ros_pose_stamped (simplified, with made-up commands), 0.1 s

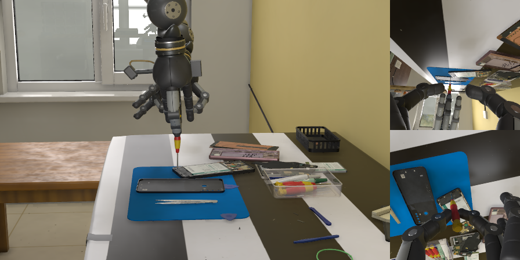R 337 76 801, 8 7 -99, 8 99 7, 5, tips 0 -12 144, 23 78 145, 0 11 146, -23 78 145. L 348 270 788, 0 -71 -71, 100 0 0, 29, tips 0 24 129, 23 -102 129, 0 -23 131, -23 -103 129. Base. Camera 321 -1054 1051, 4 97 -22, 100 -4 0
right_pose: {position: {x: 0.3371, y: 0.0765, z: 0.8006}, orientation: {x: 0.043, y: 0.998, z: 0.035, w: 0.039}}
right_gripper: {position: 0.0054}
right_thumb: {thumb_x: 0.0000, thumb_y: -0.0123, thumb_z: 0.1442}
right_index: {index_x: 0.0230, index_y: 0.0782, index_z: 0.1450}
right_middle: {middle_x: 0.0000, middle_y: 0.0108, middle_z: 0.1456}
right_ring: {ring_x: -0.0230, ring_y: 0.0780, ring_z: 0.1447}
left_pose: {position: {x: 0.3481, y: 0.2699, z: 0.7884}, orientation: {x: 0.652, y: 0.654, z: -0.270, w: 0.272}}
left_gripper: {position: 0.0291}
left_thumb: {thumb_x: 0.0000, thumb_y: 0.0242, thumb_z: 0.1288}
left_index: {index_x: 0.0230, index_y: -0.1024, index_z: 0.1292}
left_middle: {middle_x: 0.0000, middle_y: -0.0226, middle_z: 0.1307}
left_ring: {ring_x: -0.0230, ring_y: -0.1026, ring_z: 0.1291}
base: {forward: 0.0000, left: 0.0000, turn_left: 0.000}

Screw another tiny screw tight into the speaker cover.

right_pose: {position: {x: 0.3371, y: 0.0759, z: 0.8014}, orientation: {x: 0.162, y: 0.985, z: 0.030, w: 0.042}}
right_gripper: {position: 0.0000}
right_thumb: {thumb_x: 0.0000, thumb_y: 0.0058, thumb_z: 0.1358}
right_index: {index_x: 0.0230, index_y: 0.0779, index_z: 0.1451}
right_middle: {middle_x: 0.0000, middle_y: -0.0184, middle_z: 0.1296}
right_ring: {ring_x: -0.0230, ring_y: 0.0783, ring_z: 0.1446}
left_pose: {position: {x: 0.3482, y: 0.2701, z: 0.7881}, orientation: {x: 0.652, y: 0.654, z: -0.270, w: 0.272}}
left_thumb: {thumb_x: 0.0000, thumb_y: 0.0241, thumb_z: 0.1288}
left_index: {index_x: 0.0230, index_y: -0.1016, index_z: 0.1300}
left_middle: {middle_x: 0.0000, middle_y: -0.0227, middle_z: 0.1307}
left_ring: {ring_x: -0.0230, ring_y: -0.1026, ring_z: 0.1292}
